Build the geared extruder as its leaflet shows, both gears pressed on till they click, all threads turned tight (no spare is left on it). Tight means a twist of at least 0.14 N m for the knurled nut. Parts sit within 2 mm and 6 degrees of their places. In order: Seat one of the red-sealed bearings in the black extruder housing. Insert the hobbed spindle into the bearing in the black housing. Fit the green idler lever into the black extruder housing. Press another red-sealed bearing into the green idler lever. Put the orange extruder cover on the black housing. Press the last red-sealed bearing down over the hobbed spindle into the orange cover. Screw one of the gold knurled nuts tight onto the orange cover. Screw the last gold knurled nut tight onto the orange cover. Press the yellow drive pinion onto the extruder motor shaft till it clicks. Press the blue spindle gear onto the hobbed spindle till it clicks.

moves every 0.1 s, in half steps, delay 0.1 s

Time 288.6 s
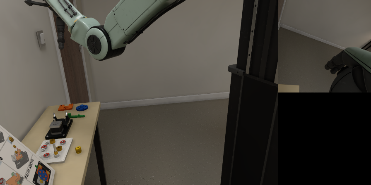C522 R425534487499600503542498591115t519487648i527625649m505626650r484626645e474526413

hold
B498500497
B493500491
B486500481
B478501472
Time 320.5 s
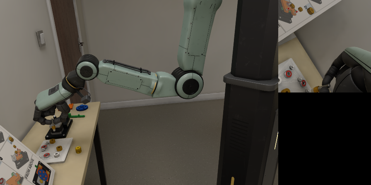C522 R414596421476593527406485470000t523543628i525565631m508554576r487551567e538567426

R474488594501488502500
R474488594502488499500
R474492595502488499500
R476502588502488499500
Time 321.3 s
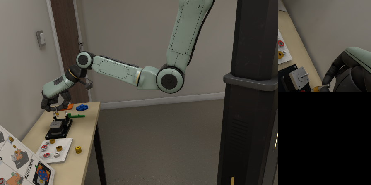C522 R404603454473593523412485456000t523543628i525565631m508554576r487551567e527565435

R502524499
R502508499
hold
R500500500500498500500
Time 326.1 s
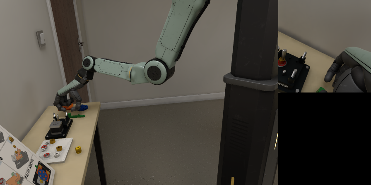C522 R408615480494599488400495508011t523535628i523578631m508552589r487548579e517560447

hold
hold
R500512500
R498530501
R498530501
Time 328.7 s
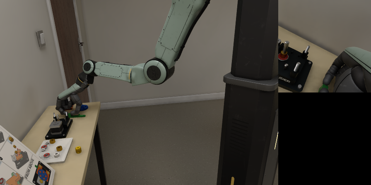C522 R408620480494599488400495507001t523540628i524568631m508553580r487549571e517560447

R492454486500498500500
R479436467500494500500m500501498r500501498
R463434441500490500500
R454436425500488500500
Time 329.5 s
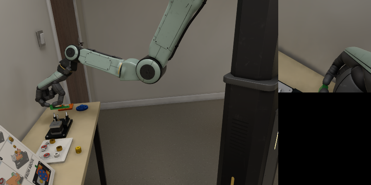C522 R395600459496599488400495495002t523540628i524568631m508554576r487551567e508557443

R494550490
R499536498
R503516501
hold
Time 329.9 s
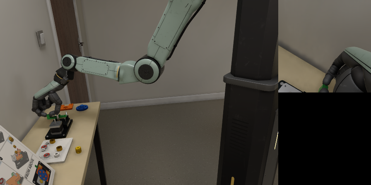C522 R394609456496599488400495494002t523540628i524568631m508554576r487551567e507557443

hold
R500500500
R498502501499500503500
R496502501500504506500
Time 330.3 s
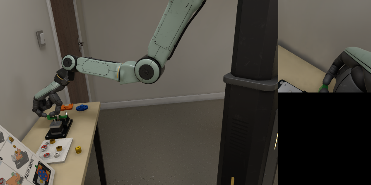C522 R394609456496599487400495494002t523540628i524568631m508554576r487551567e508557443

R498504501500504506500
R499506498
R500506500
R500508500
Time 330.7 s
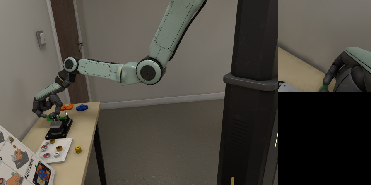C522 R393610456492599487400492496002t523540628i524568631m508554576r487551567e509558442

R500510500
R500508500
R500506500
R500508500
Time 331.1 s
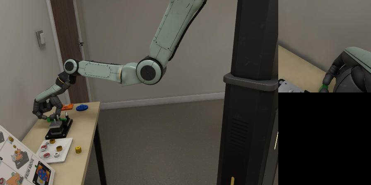C522 R393612456492599487400492496002t523540628i524568631m508554576r487551567e509558442

hold
R500502500
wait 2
Rt501505498i501496498r500501500
R500498500t500502499i500499499r500501500
Rt500499500i500501500r500499500
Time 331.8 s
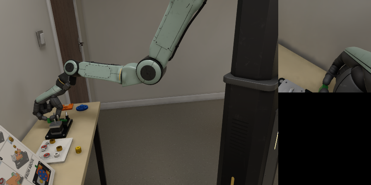C522 R393613456492599487400492496002t523540628i525568631m508554576r487551567e509558442

Rr500499500
Rt500499500i500501500
Rt500498500i500501500
Rt500496500i499504500
Rt500495500i499506500m500499504r500499504
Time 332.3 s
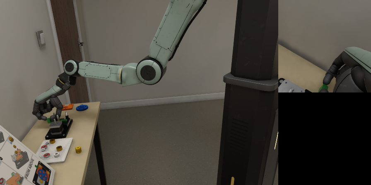C522 R393613456492599487400492496006t522537628i524571631m508554576r487550567e509558442

Rt500498500m500500507r500499506
Rt500501500m500500507r500498509
R500482500502500499500t500499500i500504499m500500507r500499507
R500456500506496500500t500496500i500505499m500499506r500500505
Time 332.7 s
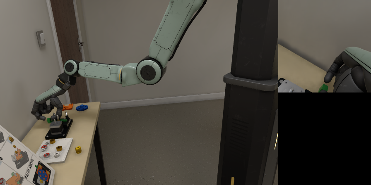C522 R393611456492599488400492496010t522535628i523577631m508553584r487548577e509558442

R500430496511490500500m500499505r500500503
R502416489515486501500i499502500
R507438474516486509500m500500501
R514480454514486520500
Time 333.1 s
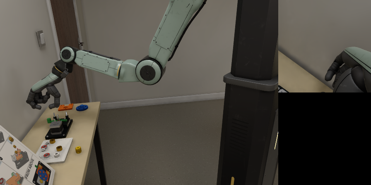C522 R393596455491600496401490487016t522532628i523581630m508552589r487548579e508558441

R521516436512486525500
R523534427511486528500
R524542418512486521500
R523544414515488507500
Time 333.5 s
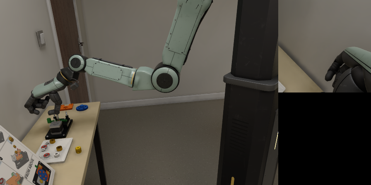C522 R397600441473596504407474475016t522531628i523581630m508552589r487548580e522563434

R517542416517490494500
R513540422516492481500
R510532432517496476500
R510528443517496476500
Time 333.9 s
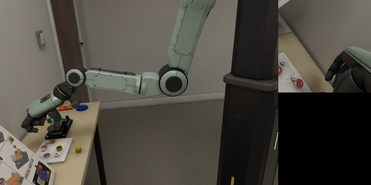C522 R402610421481597517407488466016t522531628i523581630m508552589r487548580e525565427

R508528459512496480500
R503528475506498487500
R501522487
hold
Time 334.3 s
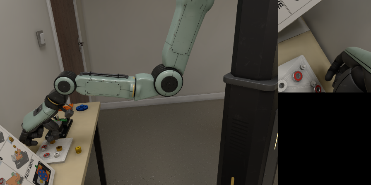C522 R403616415491597523407500464016t522531628i523581630m508552589r487548580e521563425

R502502499500500500500
hold
hold
R500508500
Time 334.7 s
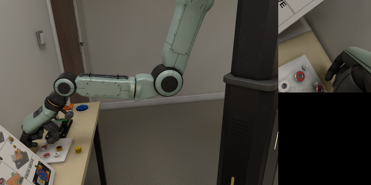C522 R403616415491597523407500464016t522531628i523581630m508552589r487548580e521563425

R501522502
R501522502
hold
R500502500
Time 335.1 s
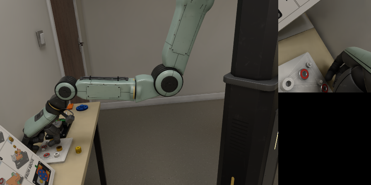C522 R403620415491597523407500464016t522531628i523581630m508552589r487548580e521563425

hold
hold
Rt500504500i500497500
Rt500505500i501495500
hold
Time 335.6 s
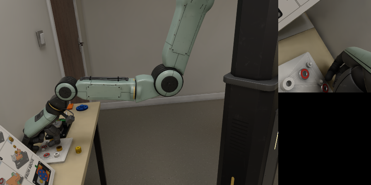C522 R404620415491597523407500464013t522533629i523579630m508552589r487548580e521563425

Ri501495500
Rt500501500i500495500
Rt500501500i500495500
Rt500503500i500495500
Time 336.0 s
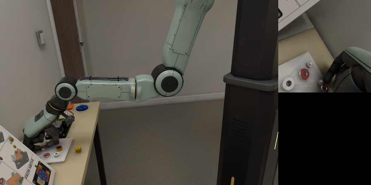C522 R404620415491597523407500464007t522537629i524574630m508552589r487548580e521563425

Rt500499500i500499500
Rt501504498i501496498m500500499r500500499
R500500500t501509495i502492495m500500496r500500496
Rt501512494i502489494
Rm500500496r500500496
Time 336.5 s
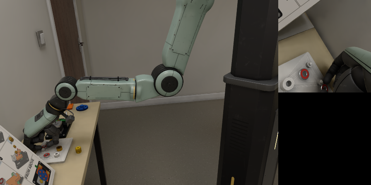C522 R404620415491597523407500464006t523537629i524571631m508552586r487548576e521563425

Rt501514494i502488494m500500496r500500497
Rm500500496r500500497
Rm500500496r500501497
Rm500500496r500501497
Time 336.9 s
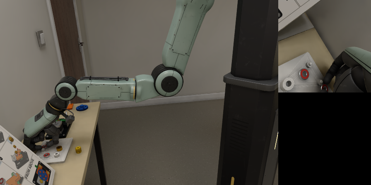C522 R404620415491597523407500464006t522537629i524571631m508552582r487548573e521563425

hold
Rm500501497r500501497
R500482500
R500458500
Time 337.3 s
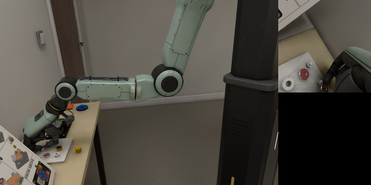C522 R404619415491597523407500464006t522537629i524571631m508553577r487550569e521563425

R502444521m500501499r499502499
R504444554500502500500
R504452578
R504462588499502498500
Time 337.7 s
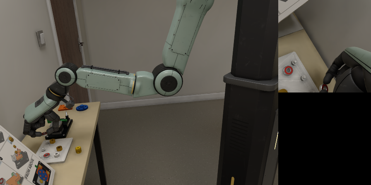C522 R404606425491597523406499465007t522537629i524571631m508554576r486552568e521564428

R503468593
R503470593502504499500
R505472592
R505478592
